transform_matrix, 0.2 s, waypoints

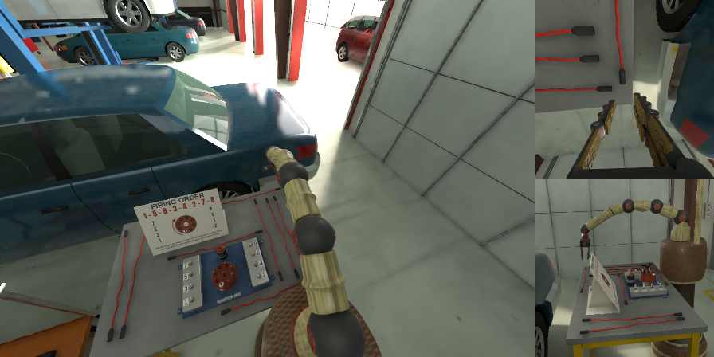R 859 -209 111, 9 -29 -95, 100 0 9, 36. Base. Camera 61 163 1013, 66 -22 -72, -32 -95 0
matrix: 0.030 0.996 0.087 0.859 0.957 -0.004 -0.291 -0.209 -0.289 0.093 -0.953 0.111; gripper: 0.036
base: 0.000 0.000 0.000

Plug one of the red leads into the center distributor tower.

matrix: 0.028 0.996 0.088 0.859 0.957 -0.001 -0.291 -0.207 -0.290 0.092 -0.953 0.108
